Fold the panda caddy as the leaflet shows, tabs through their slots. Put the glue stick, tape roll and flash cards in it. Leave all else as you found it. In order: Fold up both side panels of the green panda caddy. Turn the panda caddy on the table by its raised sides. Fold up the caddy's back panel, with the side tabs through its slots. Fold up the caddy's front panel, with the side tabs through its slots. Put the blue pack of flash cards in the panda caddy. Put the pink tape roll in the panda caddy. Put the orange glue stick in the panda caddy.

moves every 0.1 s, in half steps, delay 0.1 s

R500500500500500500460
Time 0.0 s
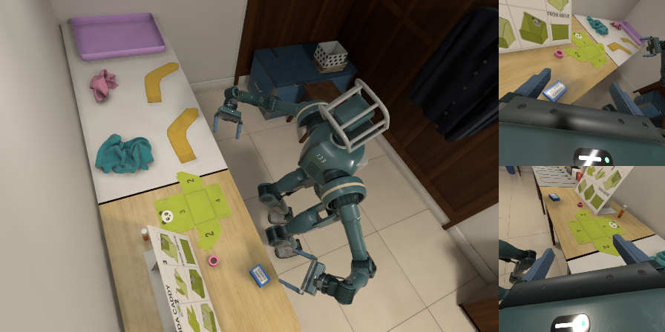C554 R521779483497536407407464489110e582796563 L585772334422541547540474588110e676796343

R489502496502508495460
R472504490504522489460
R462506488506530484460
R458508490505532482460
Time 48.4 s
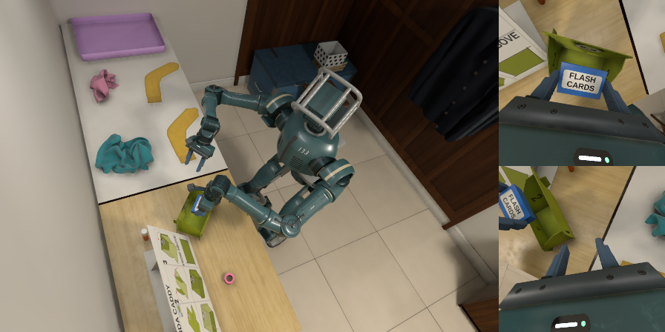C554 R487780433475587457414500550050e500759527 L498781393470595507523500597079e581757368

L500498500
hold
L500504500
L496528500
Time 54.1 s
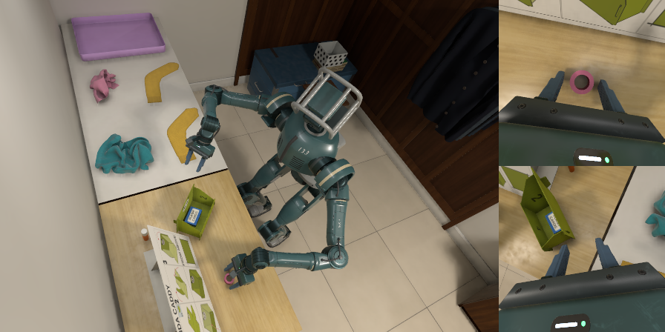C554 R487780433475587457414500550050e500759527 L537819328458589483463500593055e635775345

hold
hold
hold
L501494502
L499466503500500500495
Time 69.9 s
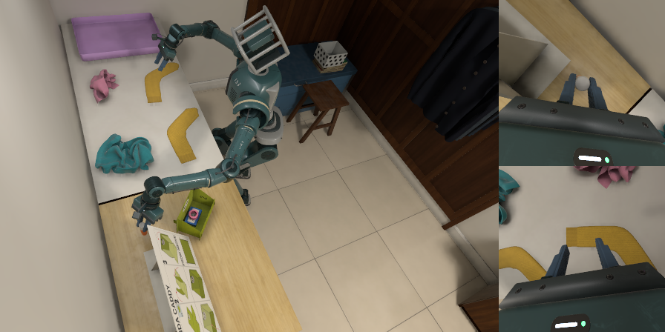C554 R423780585456587476453500588050e483760658 L447786365475591466420500561023e523757420

L502412504500540500500
L510418509500540500500
L530428513500538500500
L549444518502538499500
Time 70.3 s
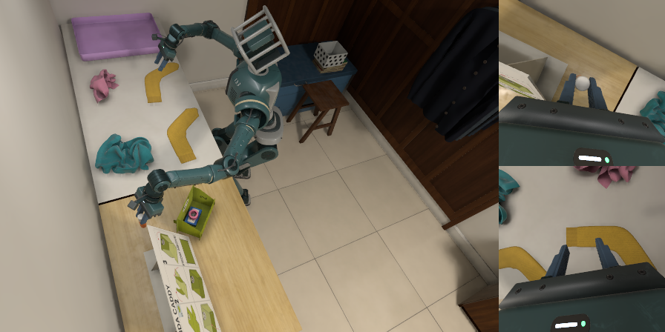C554 R423780585456587476453500588050e483760658 L450769367466591475441500581023e523752420

L566464521502538499500
L576484524501538502500
L583498525501540502500
L584504527502540499500
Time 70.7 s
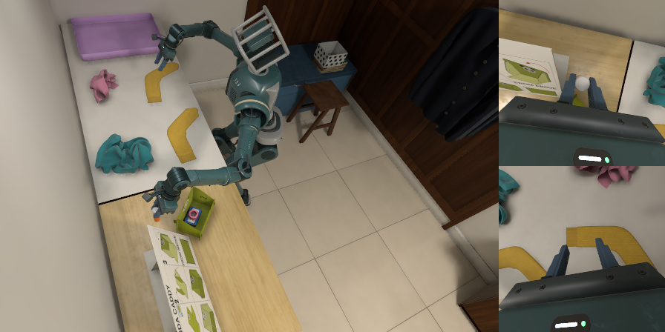C554 R423779585456587476453500588050e483760658 L467764372459590486470501595023e541752417

L582508528502540499500
L582510528502538499500
L584510527503538501500
L584510527502540499500e574496515
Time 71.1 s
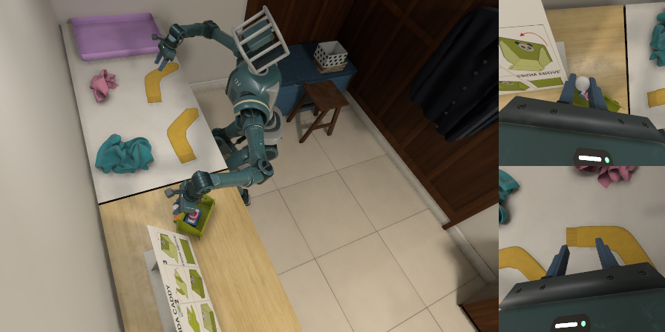C554 R423780585456587476453500588050e483760658 L485766378457590499498501600023e561748419

L584510527502540499500
L582510528502536499500
L576508524502526499500
L565506519502516499500
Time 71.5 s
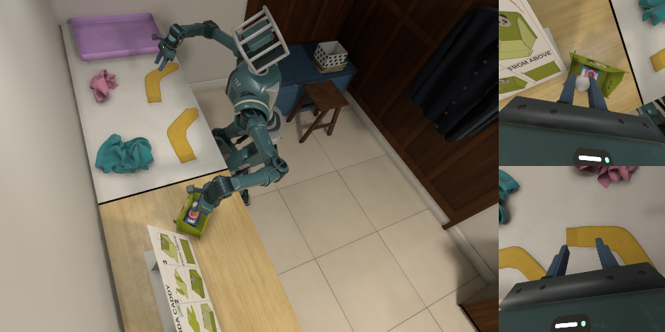C554 R423780585456587476453500588050e483760658 L500768383458591508519500598023e575748423

L538504512
L515502504500502500500
L500500500
hold
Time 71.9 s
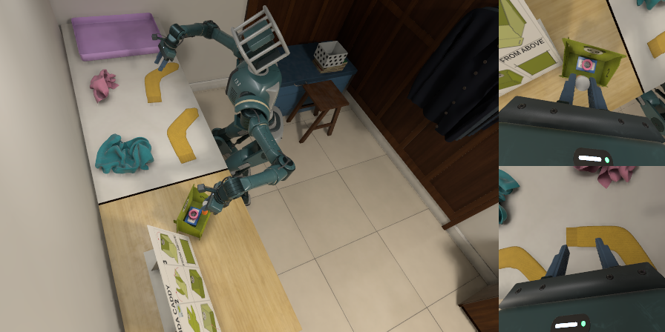C554 R423780585456587476453500588050e483760658 L505769384459591510523500597023e579748425

hold
hold
L498528501
L495560504e516516506
L495582504e516522506
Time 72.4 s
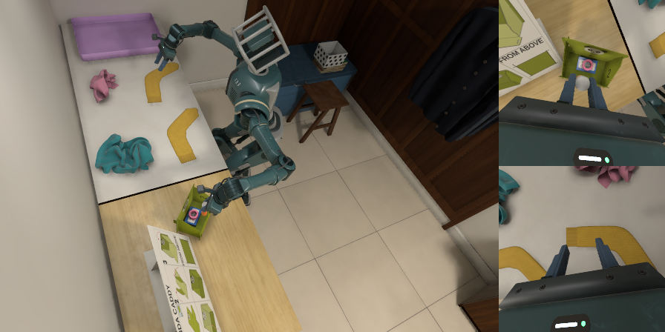C554 R423779585456587476453500588050e483759658 L504775385459591510523500597023e580750425

L493590505
L495594504
L495590504
L497582503
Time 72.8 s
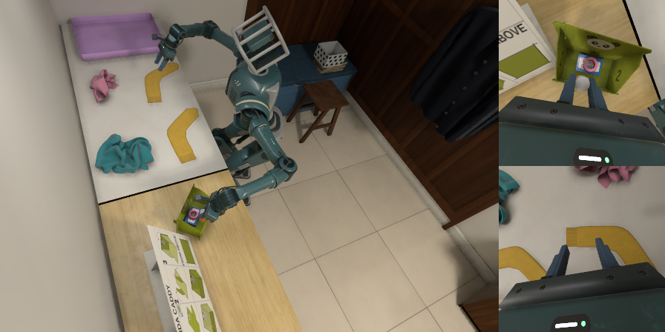C554 R423779585456587476453500588050e483760658 L502797386459591510523500597023e583753427

Re499500498 L499570503e503514503
L500550500e503516503
L500534500500500500511
L500518500
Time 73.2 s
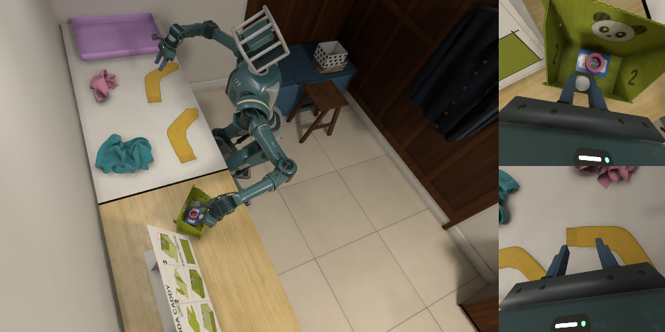C554 R423780585456587476453500588050e483760658 L502806386459591510523500597027e583755427

hold
L500500500
L500496500
L500476500
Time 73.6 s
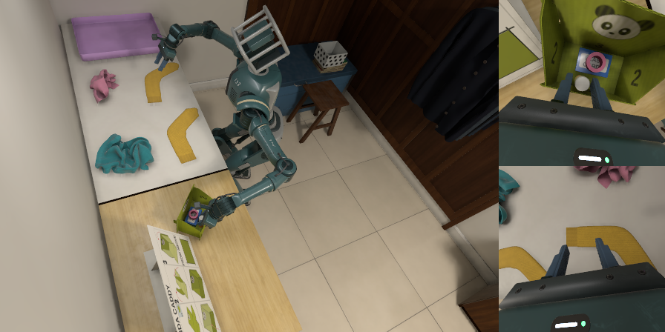C554 R423780585456587476453500588050e483760658 L502806386459591510523500597034e583755427

L500454500500500500516
L506442499
L512438497
L517432495500498500500
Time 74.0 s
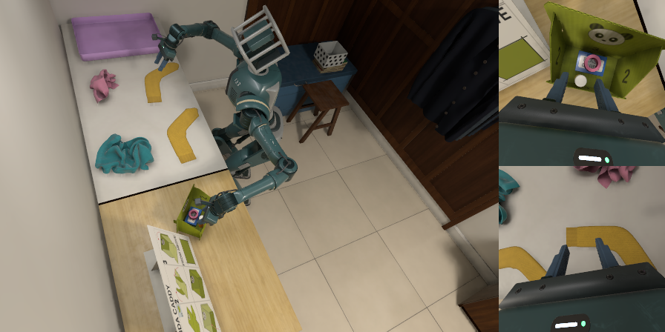C554 R423780585456587476453500588050e483760658 L504794386459591510523500597050e584753427

L519424494499496503500e506492504
L521422493501488508500e511500506
L521428493503482512500
L519438494502482510500
